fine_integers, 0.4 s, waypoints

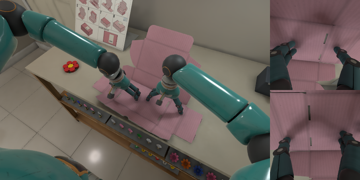R 528 -97 776, 1 1 -100, 3 100 1, 126, tips 0 -78 145, 12 74 146, -12 75 146. L 505 87 780, 24 -2 -97, 0 100 -2, 105, tips 0 62 146, 12 -61 146, -12 -60 146. Base. Camera 206 -155 1320, 49 31 -81, 48 -87 -4
52784,-9722,77550,456,31339,105,12610,0,-7782,14453,1151,7442,14589,-1151,7489,14637,50454,8705,78033,-55,28953,-320,10533,0,6187,14568,1151,-6098,14631,-1151,-6014,14642,0,0,0

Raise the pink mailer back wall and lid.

52653,-9592,76721,309,31484,-1,12061,0,-6564,14857,1151,7348,14688,-1151,7354,14666,49371,8978,81359,-124,29115,-396,7397,0,4817,14568,1152,-4009,14177,-1152,-4067,14193,-17,-16,0
